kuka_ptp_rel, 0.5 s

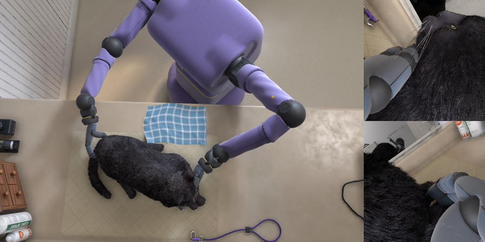R joints 97 -1 -50 46 87 -44 47, 758 108 55, -16 93 -32, 99 14 -9, 57, tips 7 2 104, 26 75 107, 7 75 107. L joints 6 131 -8 120 -29 -35 -92, 646 394 119, 77 -62 17, -63 -68 37, 29, tips 51 -88 63, 26 -132 81, 7 -132 81. Torso joints 134. Camera 640 425 1199, -15 -17 -97, -73 68 0

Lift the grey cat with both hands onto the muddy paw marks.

R: PTP_REL {A1 2.27, A2 -0.46, A3 0.34, A4 -0.43, A5 -0.51, A6 -1.27, A7 1.80}
R: GRIP(41.2)
R: SET_thumb({thumb_x -0.3, thumb_y 11.0, thumb_z -1.2})
R: SET_index({index_x 0.0, index_y -7.2, index_z -1.0})
R: SET_middle({middle_x 0.0, middle_y -3.1, middle_z 0.0})
L: PTP_REL {A1 3.11, A2 1.64, A3 -0.37, A4 -0.30, A5 1.64, A6 2.58, A7 0.69}
L: GRIP(20.8)
L: SET_thumb({thumb_x -1.8, thumb_y -0.7, thumb_z 0.9})
L: SET_middle({middle_x 0.0, middle_y 3.3, middle_z 3.1})
